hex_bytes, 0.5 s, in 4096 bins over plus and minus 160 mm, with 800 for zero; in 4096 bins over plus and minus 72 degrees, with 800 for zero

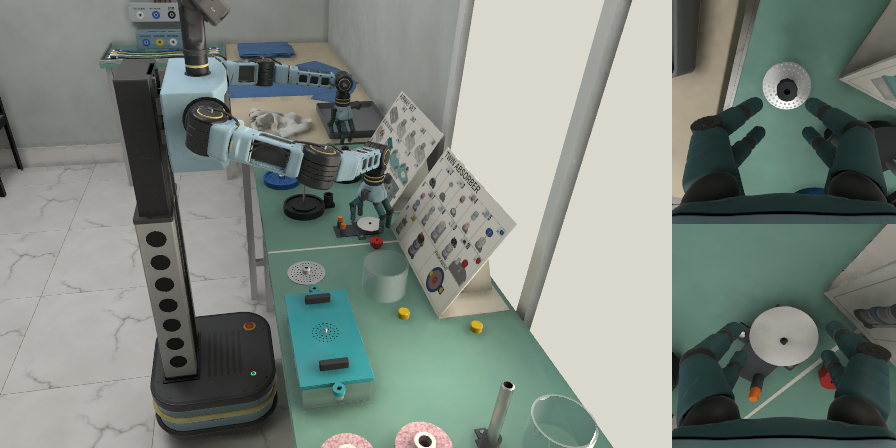R 131 850 1365, 0 100 0, 78 0 -62, 88, tips 18 -52 131, 19 52 131, -19 52 131, -19 -52 131. L 45 818 1926, 0 100 0, 58 0 -81, 43, tips 19 30 131, 19 -30 131, -19 -30 131, -19 30 131. Base. Camera 885, 2 54 84, 100 -3 0

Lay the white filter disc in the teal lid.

8047FC81880080080053C7FF8648018007958018007897FA80086E8068008008008008008009C8800800800800800800800800800800800800800800800
